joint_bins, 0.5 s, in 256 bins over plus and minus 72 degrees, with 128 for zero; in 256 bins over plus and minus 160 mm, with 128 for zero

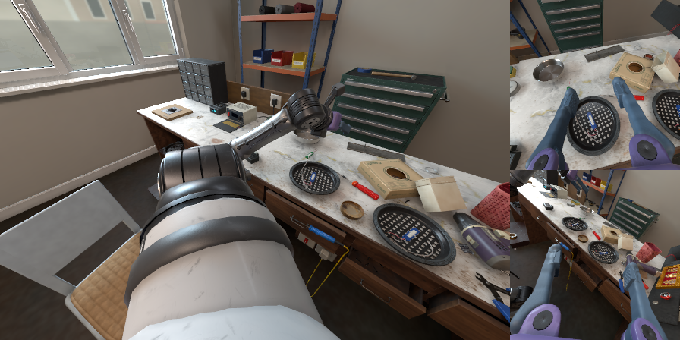R joints 18 18 -8 135 -107 77 -23, 398 -69 242, 32 91 -25, 95 -32 6, 100. L joints -1 56 24 134 31 -85 -129, 458 493 248, 80 35 -48, 48 -86 17, 58. Torso joints 175. Camera 65 81 495, 22 73 -64, 96 -29 0

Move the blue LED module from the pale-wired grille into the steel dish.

128 128 128 128 128 128 128 255 115 119 105 125 94 123 143 109 128
